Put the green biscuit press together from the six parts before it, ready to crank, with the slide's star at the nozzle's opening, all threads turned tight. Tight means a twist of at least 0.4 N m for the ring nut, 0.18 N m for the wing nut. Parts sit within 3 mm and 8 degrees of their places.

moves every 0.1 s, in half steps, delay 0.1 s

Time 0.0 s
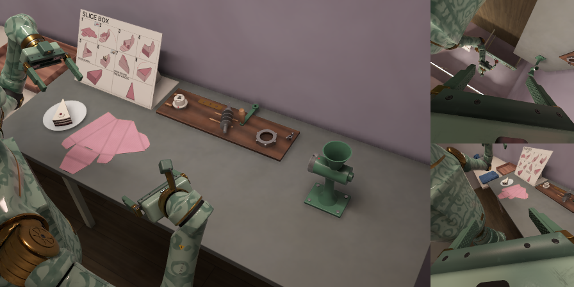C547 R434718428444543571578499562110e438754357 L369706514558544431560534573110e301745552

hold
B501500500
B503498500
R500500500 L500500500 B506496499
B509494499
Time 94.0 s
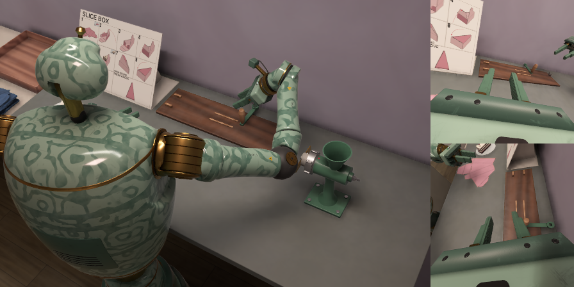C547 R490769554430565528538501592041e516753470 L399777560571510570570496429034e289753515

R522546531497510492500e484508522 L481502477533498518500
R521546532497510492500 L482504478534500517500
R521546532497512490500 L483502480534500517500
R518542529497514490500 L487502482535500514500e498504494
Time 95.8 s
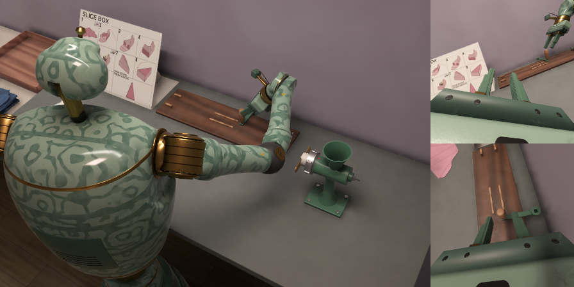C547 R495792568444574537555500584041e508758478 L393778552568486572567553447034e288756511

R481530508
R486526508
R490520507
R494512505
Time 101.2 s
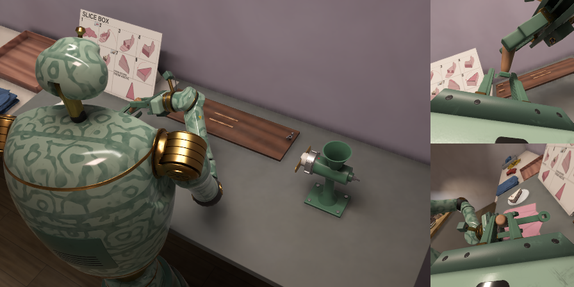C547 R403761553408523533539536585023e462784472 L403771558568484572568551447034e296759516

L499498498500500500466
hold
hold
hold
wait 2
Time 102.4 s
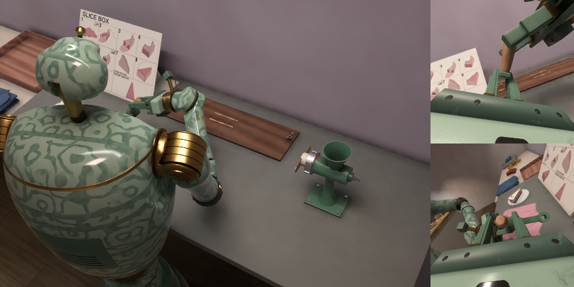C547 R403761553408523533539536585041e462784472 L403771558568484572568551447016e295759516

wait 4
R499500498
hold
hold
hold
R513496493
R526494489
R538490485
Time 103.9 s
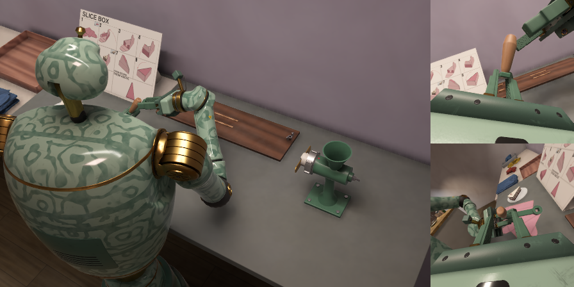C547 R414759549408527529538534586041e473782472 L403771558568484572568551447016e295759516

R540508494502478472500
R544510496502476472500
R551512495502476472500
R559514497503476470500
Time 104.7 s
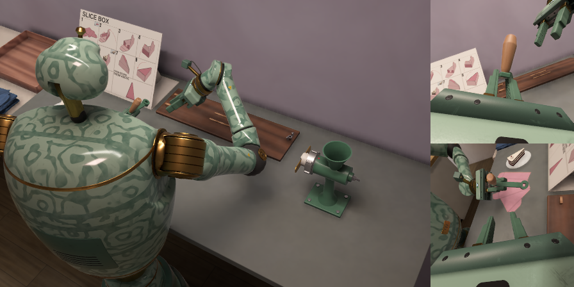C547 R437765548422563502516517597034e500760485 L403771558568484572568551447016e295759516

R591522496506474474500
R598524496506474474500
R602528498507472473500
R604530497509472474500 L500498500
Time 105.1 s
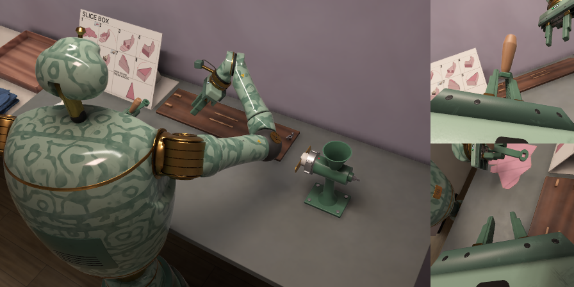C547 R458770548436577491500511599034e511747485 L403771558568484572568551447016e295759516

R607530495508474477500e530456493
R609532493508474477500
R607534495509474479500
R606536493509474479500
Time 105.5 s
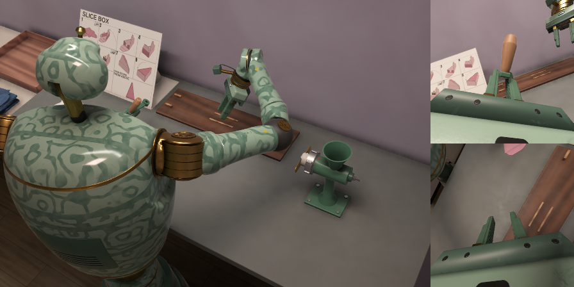C547 R481777547453587485481507598034e517738484 L403771558568484572568551447016e296759516

R605536491509474479500
R605538489510474480500
R603540490512474482500
R602542488512474479500e510498483
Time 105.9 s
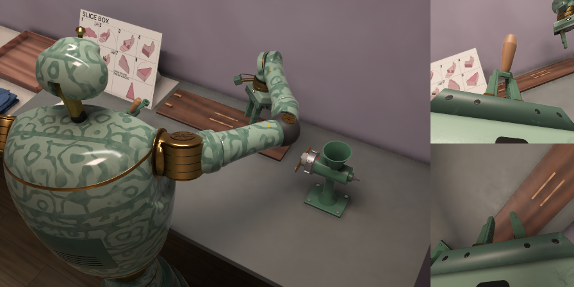C547 R504785545469594484463503593034e521733481 L403771558568484572568551447016e296759516

R599542488514474478500e509506479
R592544488516474478500
R581544489518474480500
R563540489518474480500e515500469
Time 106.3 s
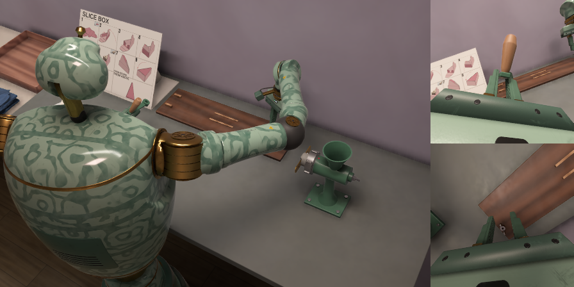C547 R525795543486599490446501584034e523734476 L403771558568484572568551447016e296759516

R546534492516478481500
R529526496512486486500
R516520498507492493500
R504512499
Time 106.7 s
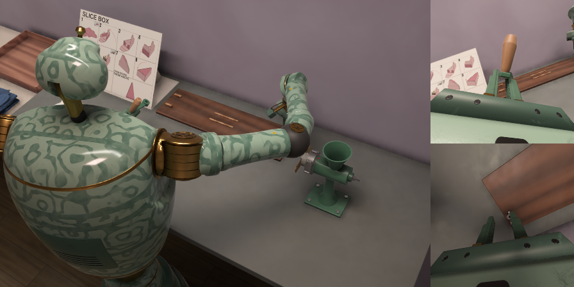C547 R534802542499600499435500576034e525735471 L403771558568484572568551447016e296759516

hold
R499498498502500499500
hold
hold
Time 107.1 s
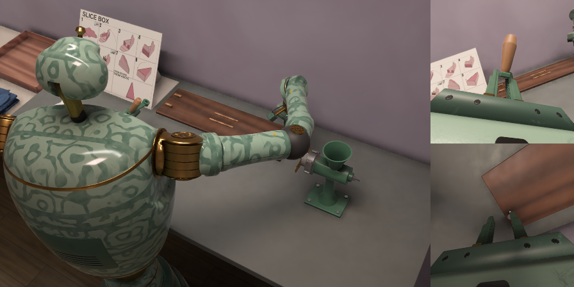C547 R535803542500600500434500575034e525735470 L403771558568484572568551447016e296759516

R500492500499502498500
R501484504500504497500
R498484521
R495492533500502500500
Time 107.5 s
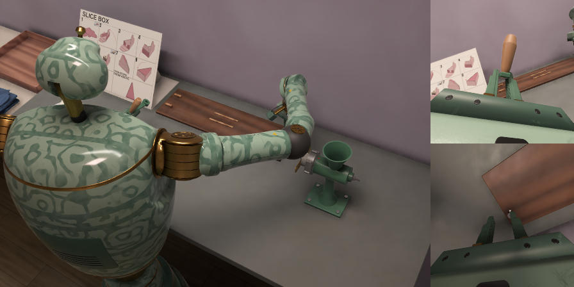C547 R535801542501600501436500577034e525734472 L403771558568484572568551447016e296759516

R493506527498500501500
R497514512
R498510501
R499504498501498502500
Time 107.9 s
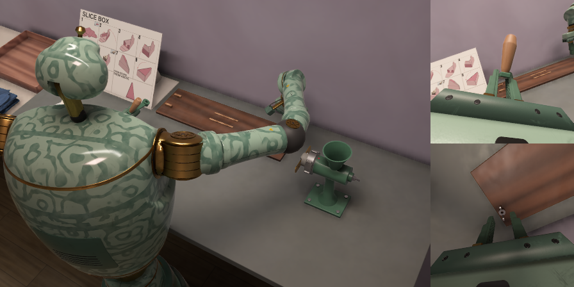C547 R534803547500600500436501577034e522736477 L403771558568484572568551447016e296759516

hold
R499498498500500500500
hold
R502498499
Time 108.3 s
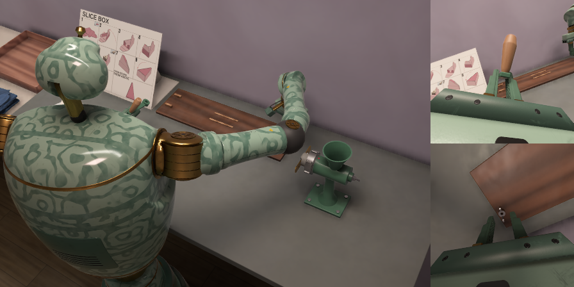C547 R533803547500600500435500576034e522736476 L403771558568484572568551447016e296759516

hold
hold
R499518498
R499534498
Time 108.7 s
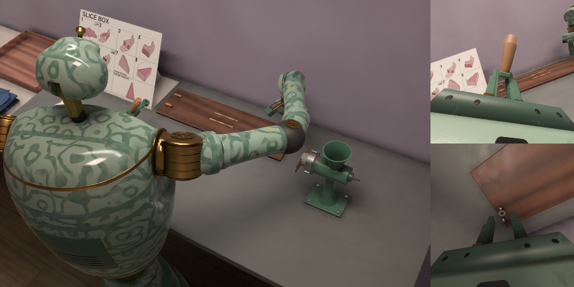C547 R534803547500600500435500576034e522736477 L403771558568484572568551447016e296759516

R499534498
R499526498
R499514498
hold
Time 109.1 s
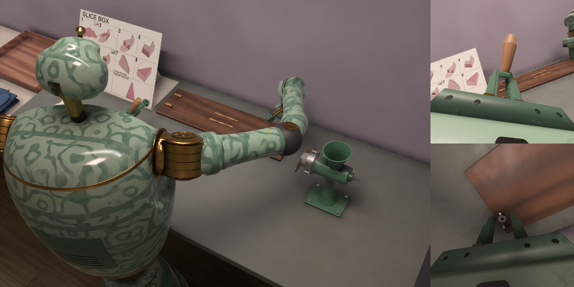C547 R533810547500600500435500576034e520739477 L403771558568484572568551447016e296759516

hold
R500500500500500500466
hold
hold
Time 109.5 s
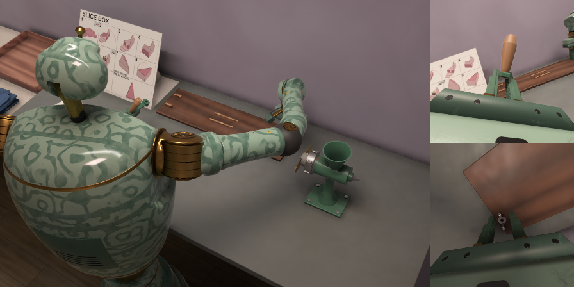C547 R533810547500600500435500576015e520739478 L403771558568484572568551447016e296759516

hold
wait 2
R499488498 L496498498
R499472498 L489496495
R495450494503500500500 L477494492500500497500
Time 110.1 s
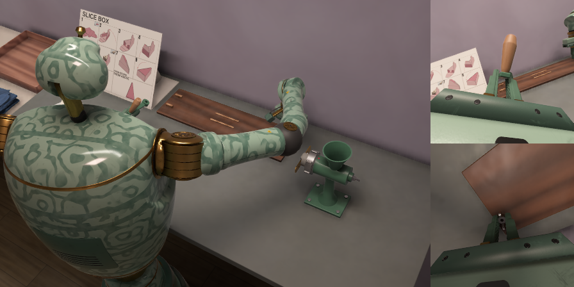C547 R533807547500600500435500576015e521738477 L402771558568484572568551447016e295758515

R491432487506500501500 L469492491e475484493
R486420478 L457492489e467476492
R483414473503500500500 L451492491
R482412471 L449494495
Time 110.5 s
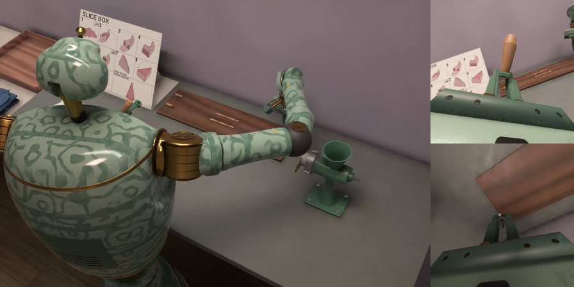C547 R531791543500600504435497576015e527731469 L393770556568484572568550447016e287754513

R480412472 L454496498
R482420476497500502500 L463496500
R486430481 L471498501
R491450487494500502500 L482500503
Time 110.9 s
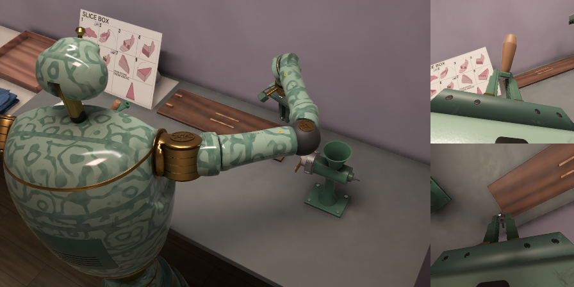C547 R527774538500600503435497576015e531723464 L385769556568484571568550447016e281749510

R493468490493500500500 L490500503
R498484497
L497498500
hold
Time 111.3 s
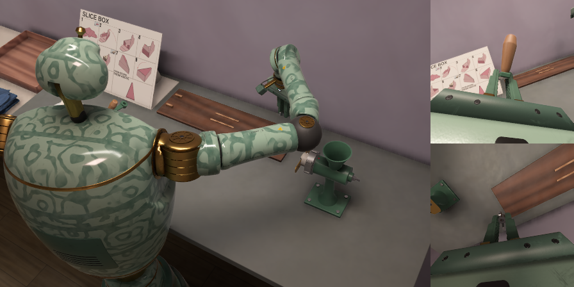C547 R526770537500600500435500576015e531721465 L383770556568484572568550447016e280748509

hold
hold
B499498499
B498493497
B497488495
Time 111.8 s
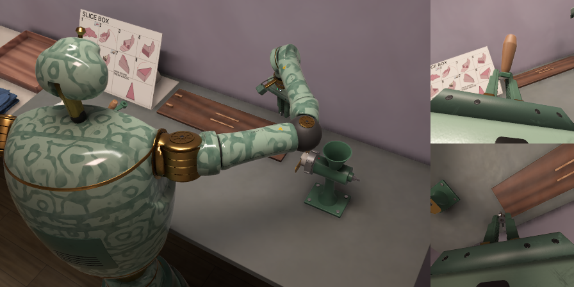C547 R527770536500600500436500577015e532721463 L384770556568484571568550446016e282748509

B496484493
B494480490
B493475488
B492471487
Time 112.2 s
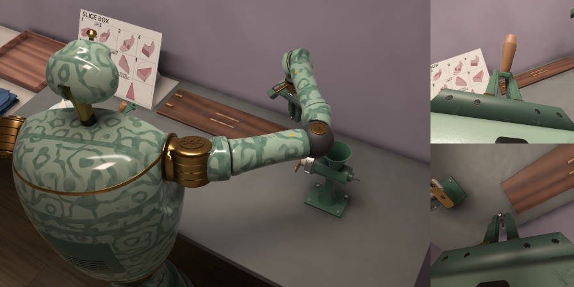C547 R538770528500600500438500578015e540721455 L396770552570484569567550444016e291748508

B491468486
B490464484
B489461482
B488458480
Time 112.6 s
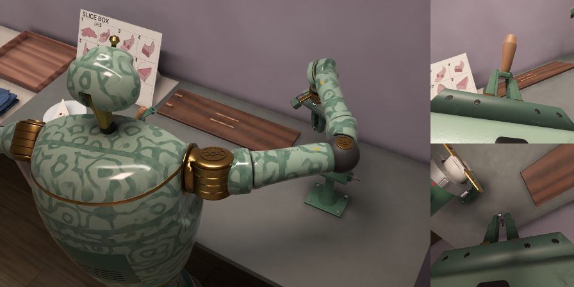C547 R556770513500600500442500581015e554721440 L415770544573484566564550441016e308748505

R502500496 B487456479
B486453479
B486452478
B486452478
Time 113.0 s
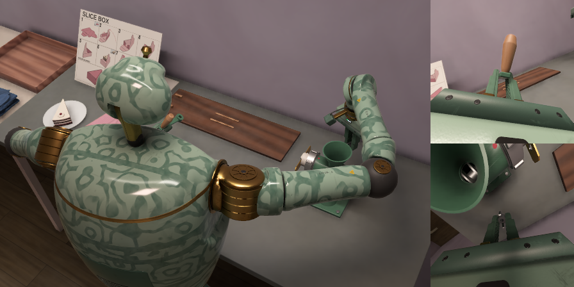C547 R578770492500600500447500585015e571721420 L439769531577484561560550437016e330748500

B486450477
B486450477
B486451477
B486452478
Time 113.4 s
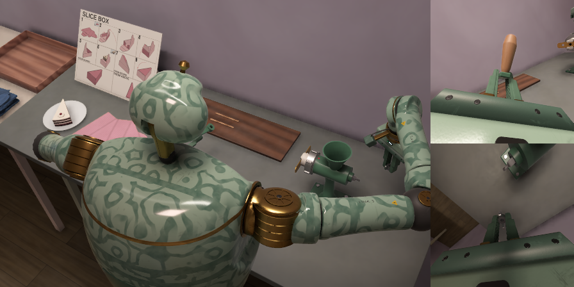C547 R600770467499600500453500588015e589721396 L465770517582484556555550433016e354748493

B486453479
B486454479
B487455479
B488458481
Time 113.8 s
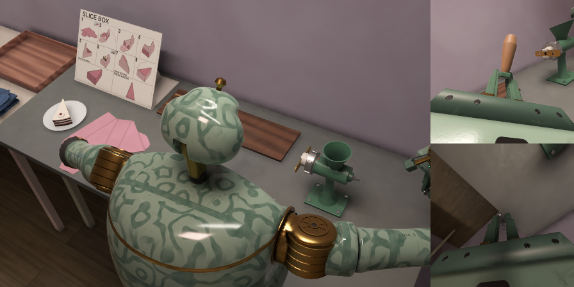C547 R619770444500600500459500591015e603721373 L487769502585484550551550430016e375748485

B489461482
B490465484
B491469485
B492472487
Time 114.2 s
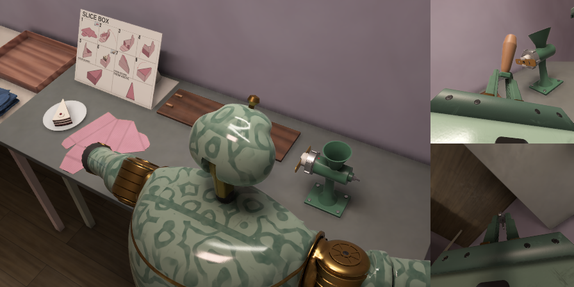C547 R633770424500600500463500593015e613721355 L504769489587484546548550428016e391748478

B494476489
B495480491
B496485493
B497490496
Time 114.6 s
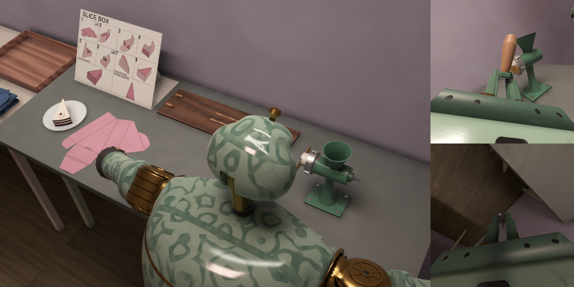C547 R641770413499600500466500594015e619721344 L513770481589484543545550426016e400748473

B498494498
hold
hold
hold
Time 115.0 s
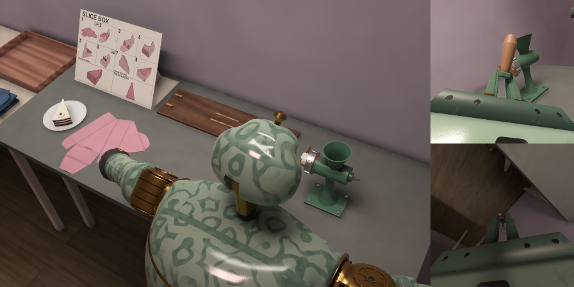C547 R642770411500600500466500594015e620721342 L515770480589484543545550426016e401748472

R494500505502500506500 L500494497505502496500
R488500511504502512500 L501488494513502493500
R478502524508504521500 L503482490521502492500
R466504535511504529500 L502476486529504489500
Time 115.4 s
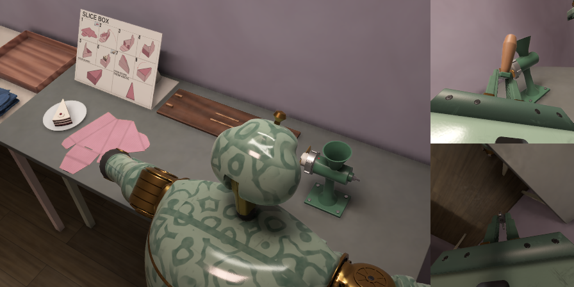C547 R639770414491600503468494595015e620722344 L515767479589477540546555430016e402749472

R455508544513506532500 L503470480532504487500
R449508552515506534500 L507466475534504485500
R446508556516506533500 L512462472535502487500
R443508558516506533500 L517458468536500489500
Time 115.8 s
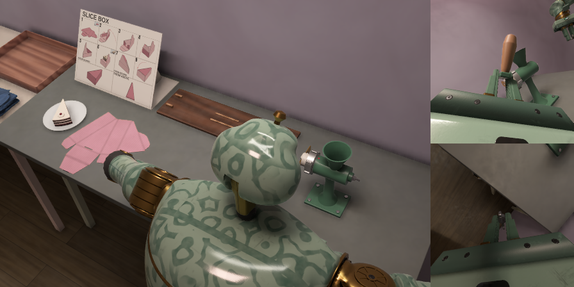C547 R628772425467593514475477594015e619727350 L516761474586459530550566445016e405751473

R440510558516506533500 L524454461535496490500
R439508556518506532500 L532454452534494493500e536516509
R440508553519506533500 L550458442534492500500e549522509
R440508550519506533500 L563468437533490505500e561530506
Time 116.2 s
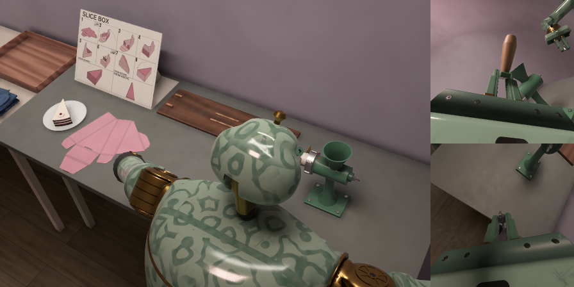C547 R615774437446580526487461591015e617735356 L524752464583449521555576466016e413755474

R442508549518506532500 L575484436528488512500e572538500
R445504547518506532500 L583502440521488519500
R447504543518506532500 L586518445514488527500
R449504539518506532500 L585530454508488531500
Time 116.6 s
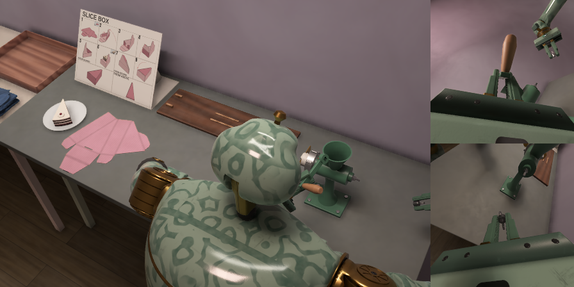C547 R603776448430561538501448585015e613744360 L541751452587456521547587485016e429764473

R451502535519506530500e472552513 L578538464503488535500e572530480
R455500533521506532500 L568542471500490537500e567522484
R459500529519506533500 L556542479497490537500e557516484
R461498528518506532500 L548540485496490535500
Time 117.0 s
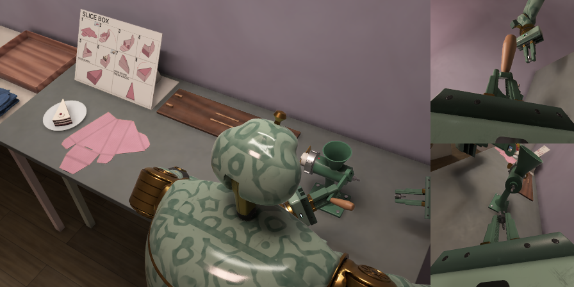C547 R594776455420536548519439577015e606754363 L557759445594480529524597490016e443769469

R465496523518506532500 L540536491494492536500
R468496521518504532500 L534534493491492536500
R473494517518504529500 L526528496492494533500
R476494515516504526500 L519522499492494530500
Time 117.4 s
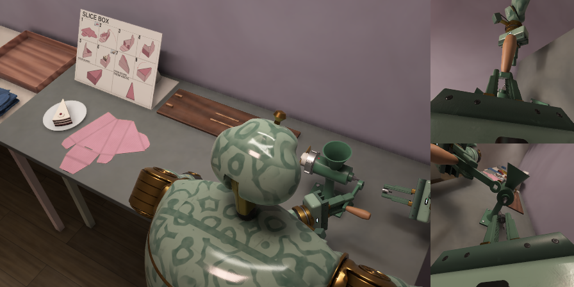C547 R587776460416510554536436568015e600762366 L565767444593506535499599486016e453771465

R478496514510502517500 L513514501495496521500
R479498512504500509500 L508508501495498511500
R487498507502500503500 L504504502
hold
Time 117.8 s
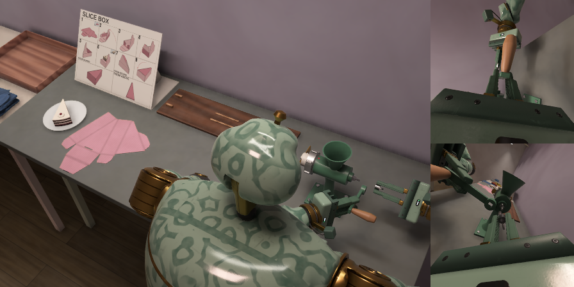C547 R583775462416500555542436564015e596765368 L567769445591518537488598482016e456771464

L499498498500500500500
hold
hold
L501500509
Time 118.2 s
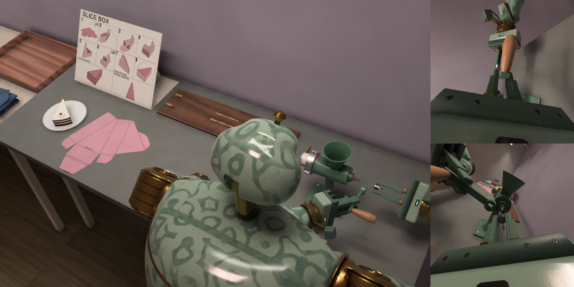C547 R583775462416500555542436564015e596765368 L567769445591518537488598482016e457771464

L504502516500498497500
L509506526502498496500
L509508533502498496500e500488517
L505506531502498496500e496486518
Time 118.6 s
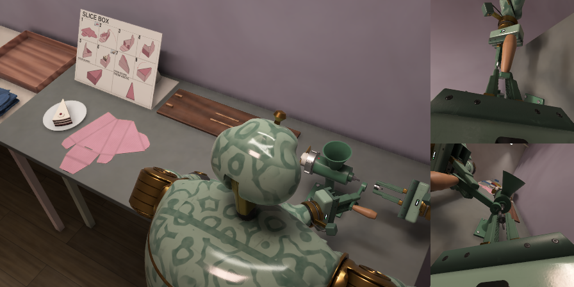C547 R583775462416500555542436564015e596765368 L569771450591516538490598483016e456769467

L498504524e491492511
L490500517502500499500
L485498511
L484498509
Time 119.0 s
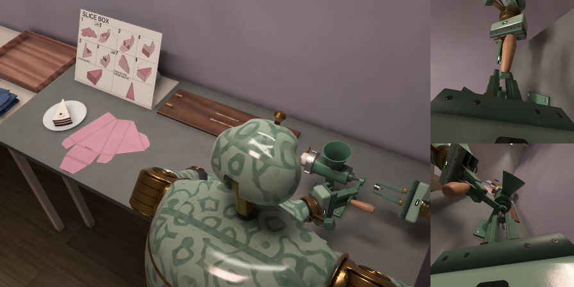C547 R583775462416500555542436564015e596765368 L567771454591515538491598484016e454768469

L484498509
L487498507
L492498503
L496498501
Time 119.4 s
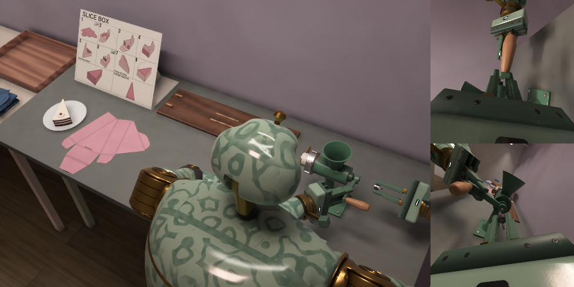C547 R583775462416500555542436564015e597765368 L565771456591515538491598484016e451768470

hold
hold
hold
R494500502
R491500504 L496498501
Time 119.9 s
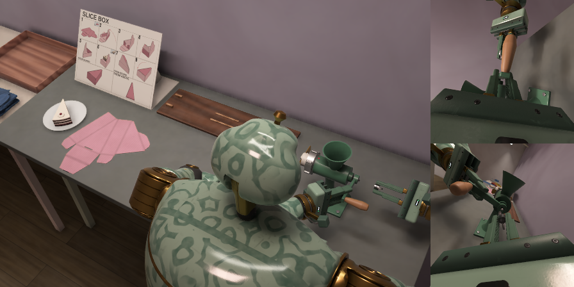C547 R583775462416500555542436564015e596765368 L565771456591515538491598484016e451768470

R484498509 L492498503
R479498512 L491498504
R478500514 L492498503
R481500511
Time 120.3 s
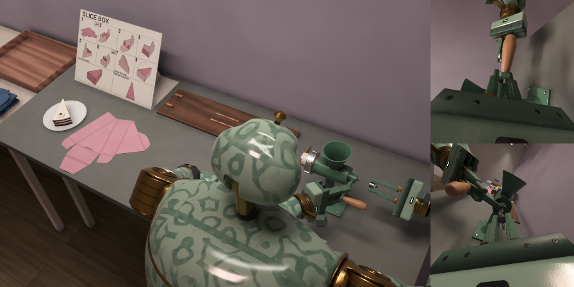C547 R579775465416500555542436564015e595766369 L563772456592515538491598484016e449767471

R486500508 L497498502
R489500505
hold
R498498501500498500500
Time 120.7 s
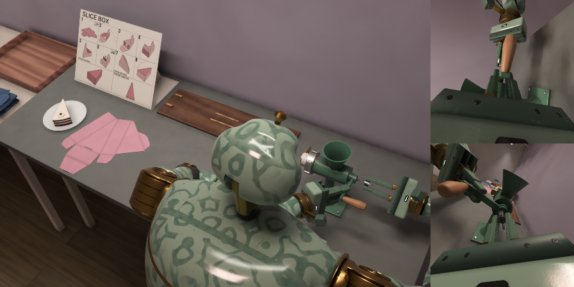C547 R577776466416500555542436564015e594766370 L563772456592515537491598484016e449767471

hold
hold
R496498501
R492498503
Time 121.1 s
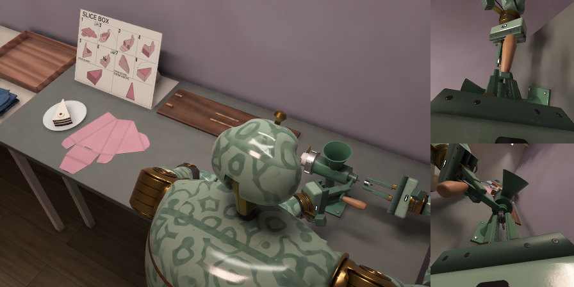C547 R577775466416500554541436564015e594766370 L563772456592515537491598484016e449767471

R489500508
R487500509
R486498508
R486498508
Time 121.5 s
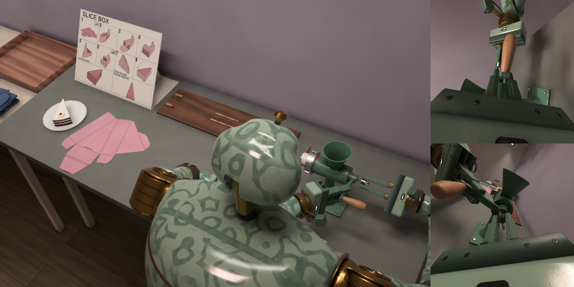C547 R574775468416500554541436565015e593767371 L563772456592515537491598484016e449767471

R489498505
hold
R497498500
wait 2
R497498502
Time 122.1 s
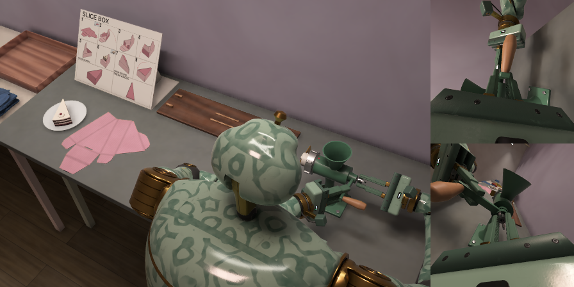C547 R573775469416500554541436564015e593767372 L563771456592515537491598484016e449767471

R494498505494500505500
R494498502461500525500
R498498501428500547500
R498498501413500557500
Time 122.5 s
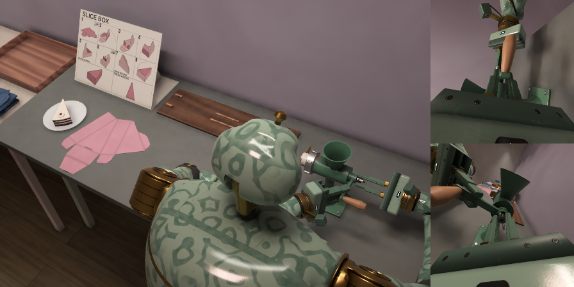C547 R573776469416500554548455575015e593767372 L563771456591514538491598484016e449767471

R498498501407500559500
R498498501407500559500
R498498501407500559500
R500498503407502559500e500500500
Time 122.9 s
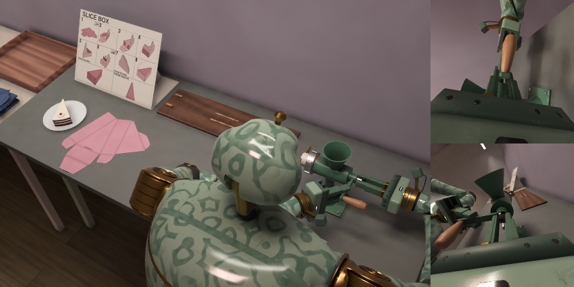C547 R572775469415500553550535579015e594765372 L563771457591514538491598484016e449767471

R500498503409502558500
R500498503407500559500
R500500503407500559500
R500500503407502559500
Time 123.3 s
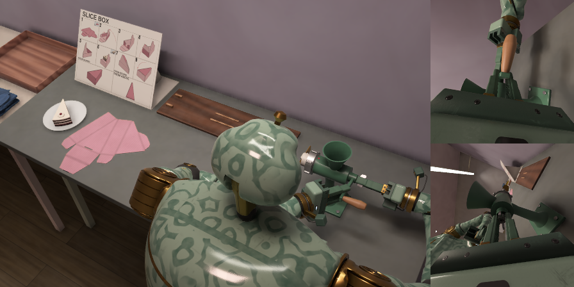C547 R572775469415499553520593532015e595765372 L563771457591514538491598484016e449767471

R502500503414502555500
R509500499444500535500
R514500495
R514502495
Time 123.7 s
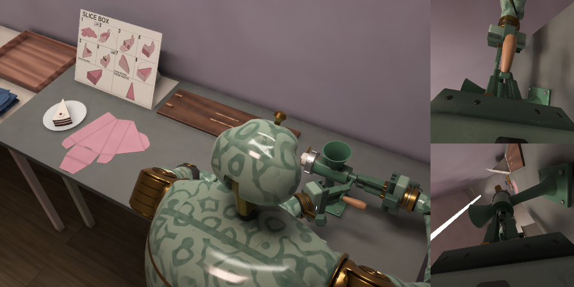C547 R573775468415499553488598483015e596764371 L563771457592515537491598484016e449767471

hold
hold
hold
R506502501499502498523
R502500503
